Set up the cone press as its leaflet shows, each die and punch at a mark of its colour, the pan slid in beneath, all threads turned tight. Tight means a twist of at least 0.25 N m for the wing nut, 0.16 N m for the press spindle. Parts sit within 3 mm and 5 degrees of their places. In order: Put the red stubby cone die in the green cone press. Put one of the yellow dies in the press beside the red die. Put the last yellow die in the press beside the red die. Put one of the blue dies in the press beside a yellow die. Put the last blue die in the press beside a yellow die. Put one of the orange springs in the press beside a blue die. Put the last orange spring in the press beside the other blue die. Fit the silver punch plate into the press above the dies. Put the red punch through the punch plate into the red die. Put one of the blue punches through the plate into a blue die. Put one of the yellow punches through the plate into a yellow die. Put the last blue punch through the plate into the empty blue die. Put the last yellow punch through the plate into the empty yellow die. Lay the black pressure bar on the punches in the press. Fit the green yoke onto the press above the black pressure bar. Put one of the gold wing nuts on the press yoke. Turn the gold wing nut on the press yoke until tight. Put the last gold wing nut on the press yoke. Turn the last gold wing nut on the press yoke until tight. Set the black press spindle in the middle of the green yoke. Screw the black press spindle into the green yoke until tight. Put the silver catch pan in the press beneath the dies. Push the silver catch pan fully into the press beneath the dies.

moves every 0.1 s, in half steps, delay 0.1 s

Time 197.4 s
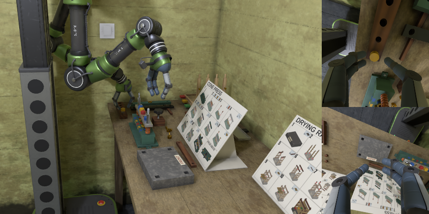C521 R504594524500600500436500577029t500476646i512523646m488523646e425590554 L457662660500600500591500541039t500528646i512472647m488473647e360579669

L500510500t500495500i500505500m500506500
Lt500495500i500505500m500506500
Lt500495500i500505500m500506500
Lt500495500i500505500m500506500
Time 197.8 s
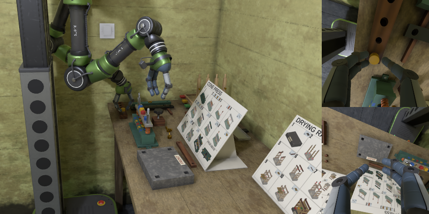C521 R504594524500600500436500577029t500476646i512523646m488523646e425590554 L457664660500600500591500541026t500522646i512478646m488480647e361580669

Lt500495500i500505500m500506500
Lt500495500i500505500m500506500
Lt500495500i500505500m500506500
Lt500499499i500501500m500502499
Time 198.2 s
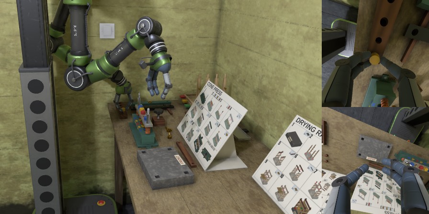C521 R504594524500600500436500577029t500476646i512523646m488523646e425590554 L457664660500600500591500541017t500518646i512483647m488485647e361580669

Lt500493497i500505498m500506497
Lt500487494i500509496m500510495
Lt500483493i500512495m500513495
hold
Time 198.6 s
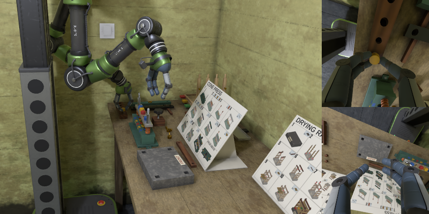C521 R504594524500600500436500577029t500476646i512523646m488523646e425590554 L457664660500600500591500541014t500516645i512484646m488486646e361580669

Lt500485494
hold
L498494499i500512495
L498476499
L498450499
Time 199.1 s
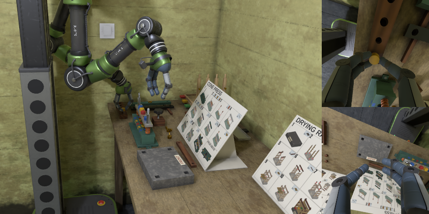C521 R504594524500600500436500577029t500476646i512523646m488523646e425590554 L457664660500600500591500541013t500515645i512483646m488486646e361580669

L500420500
L502394497
L505370489
L511352476
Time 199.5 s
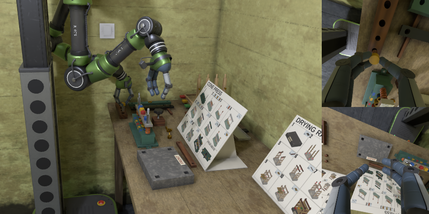C521 R504594524500600500436500577029t500476646i512523646m488523646e425590554 L457654660500600500591500541013t500515645i512484646m488486646e359579669

L521346456
L532352435499500502500
L544370410
L556392388498500503500
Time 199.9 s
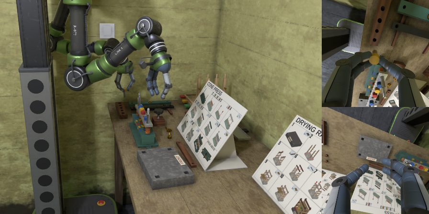C521 R503594524500600500436500577029t500476646i512523646m488523646e425590554 L460631654501600500591499541013t500515645i512484646m488487646e362580673

L566420369
L572446356500500504500
L576470349500500504500
L577488345498500503500
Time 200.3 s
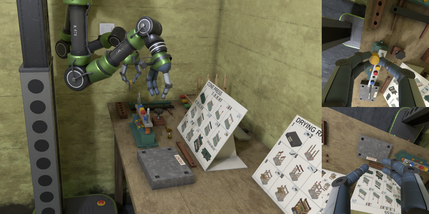C521 R504594524500600500436500577029t500476646i512523646m488523646e425590554 L470617636499600500591501541013t500515645i512484646m488487646e384587672

L577502345498500503500
L575518351
L566548369
L554578392497500501500
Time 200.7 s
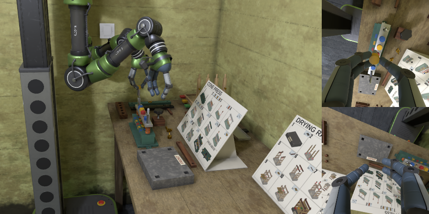C521 R504595524500600500436500577029t500476646i512523646m488523646e425590554 L482617612497600500591503541013t500515645i512484646m488487646e406590658

L534594429
L518590461
L506564487
hold
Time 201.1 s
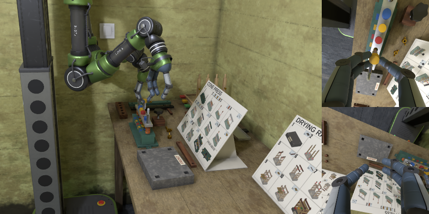C521 R504595524500600500436500577029t500476646i512523646m488523646e425590554 L489629598496600499591504541013t500515645i512484646m488487646e414589650

hold
hold
hold
L497500501
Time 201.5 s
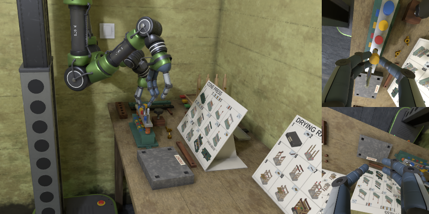C521 R504595524500600500436500577029t500476646i512523646m488523646e425590554 L489634598497600499591504541013t500515645i512484646m488487646e413589650

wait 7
L496498502
hold
hold
hold
L499498502
hold
hold
hold
hold
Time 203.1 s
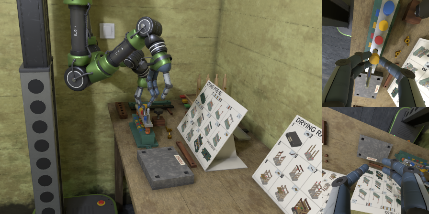C521 R504595524500600500436500577029t500476646i512523646m488523646e425590554 L489634598497600498591504541013t500515645i512484646m488487646e413589650

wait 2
L497500501
L499504502
L499510502
L499512502
L498514503t500487495i500513495m500512495
L498512503
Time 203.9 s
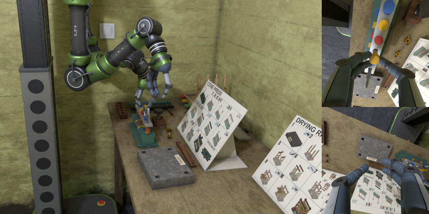C521 R504595524500600500436500577029t500476646i512523646m488523646e425590554 L490635598497600498591503541013t500515645i512484646m488487646e413589650

L498514503
L499514502
L497514501
L497512501
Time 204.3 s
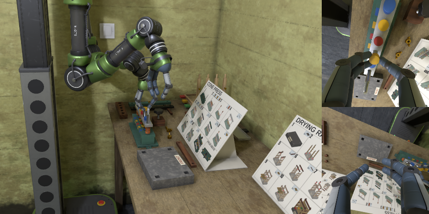C521 R504595524500600500436500577029t500476646i512523646m488523646e425590554 L490637598497600498591504541013t500516645i512484646m488487646e413589651

L497512501
L497514501
L499514502
L499514502
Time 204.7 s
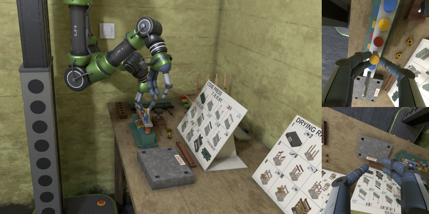C521 R504595524500600500436500577029t500476646i512523646m488523646e425590554 L490640598497600499591504541013t500516645i512484646m488487646e413589651

L499512502
L496514502
L496514502
L496514502
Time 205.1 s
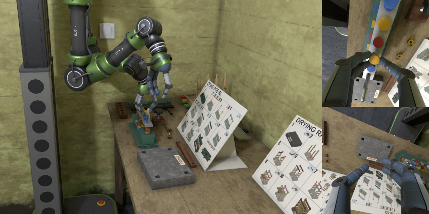C521 R504595524500600500436500577029t500476646i512523646m488523646e425590554 L490642598497600498591504541013t500516645i512484646m488487646e413589651

L497514501
L499512502
L499510502
hold
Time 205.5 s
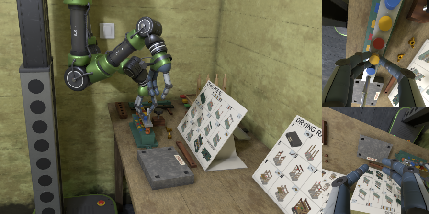C521 R504595524500600500436500577029t500476646i512523646m488523646e425590554 L490644598497600498591504541013t500516645i512484646m488487646e413589651

hold
hold
hold
Lt500493498i500507498m500506498
Lt500499500i500501500m500501500
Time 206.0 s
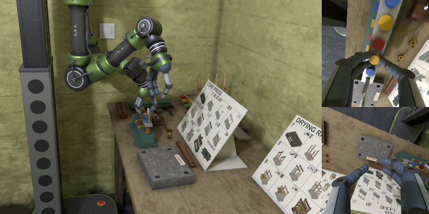C521 R504595524500600500436500577029t500476646i512523646m488523646e425590554 L490645598497600498591504541013t500516645i512484646m488487646e413589651

Lt500501500i500498500m500498500
Lt500503500i500497500m500497500
Lt500504500i500496500m500496500
Lt500508500i500492500m500490500
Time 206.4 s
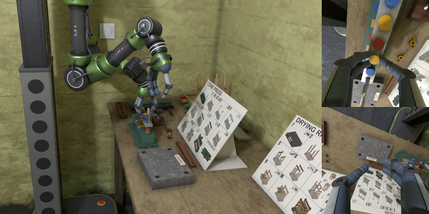C521 R504595524500600500436500577029t500476646i512523646m488523646e425590554 L490645598497600498591504541018t500518645i512481647m488484647e413589651

Lt500510500i500489500m500485500
Li500491500m500484500
Lt500505500i500496500m500492500
Lm500499500
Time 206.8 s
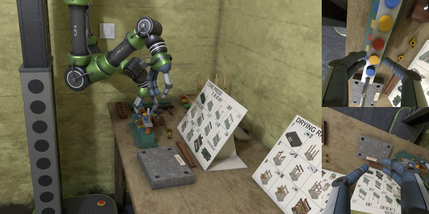C521 R504595524500600500436500577029t500476646i512523646m488523646e425590554 L490645598497600498591504541040t500528645i512471647m488470647e413589651

L497482501i500501500m500503500
L497454501t500501500
L498416506500498500500
L496380517500494500500
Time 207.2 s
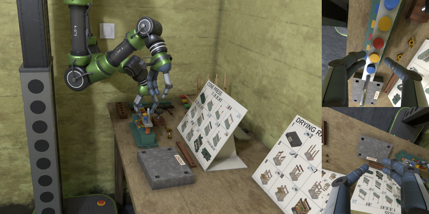C521 R504595524500600500436500577029t500476646i512523646m488523646e425590554 L490642598497600498591503541041t500529645i512471647m488471647e413589651

L494364542500482500500
L492366576500466500500
L486396613503450499500
L484436642503436499500
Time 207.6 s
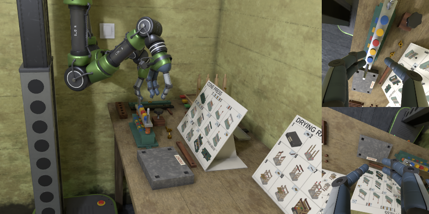C521 R504595524500600500436500577029t500476646i512523646m488523646e425590554 L490622605498600498586503550041t500530645i512471647m488471647e413589651

L479478661504428500500
L479506668502422501500
L479524672504420500500
L481532673504420500500
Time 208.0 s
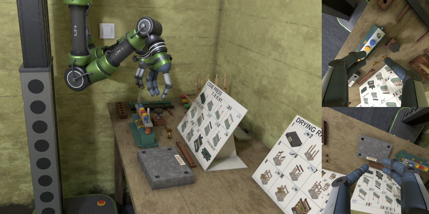C521 R504595524500600500436500577029t500476646i512523646m488523646e425590554 L487618629498600497562503579041t500530645i512471647m488471647e408590657

L481536673504420500500
L481536673504422500500
L478544669504422500500
L479556665506424499500
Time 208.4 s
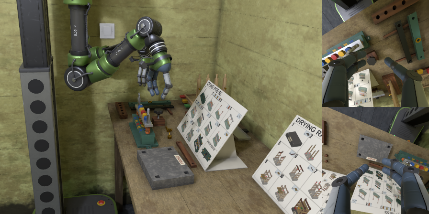C521 R504595524500600500436500577029t500476646i512523646m488523646e425590554 L485624658499600498519502598041t500530645i512471647m488471647e401590661

L479576653506430499500
L482602638503436499500
L485626612503448499500
L487644582503462499500
